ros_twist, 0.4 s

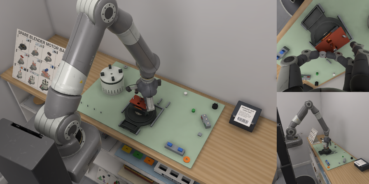R 509 -120 120, 2 2 -100, 77 64 3, 18, tips 0 -23 157, 30 95 176, 0 19 159, -30 97 176. Base. Camera -338 -505 1197, 61 31 -73, 43 -90 -2

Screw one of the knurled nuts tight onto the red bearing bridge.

twist: {linear: {x: 0.000, y: -0.002, z: 0.000}, angular: {x: 0.01, y: 0.00, z: -2.09}}
gripper: {position: 0.003}
thumb: {thumb_x: 0.000, thumb_y: 0.000, thumb_z: 0.000}
index: {index_x: 0.000, index_y: 0.000, index_z: 0.000}
middle: {middle_x: 0.000, middle_y: -0.002, middle_z: -0.002}
ring: {ring_x: 0.000, ring_y: -0.005, ring_z: 0.001}
cmd_vel: {linear: {x: 0.000, y: 0.000}, angular: {z: 0.000}}
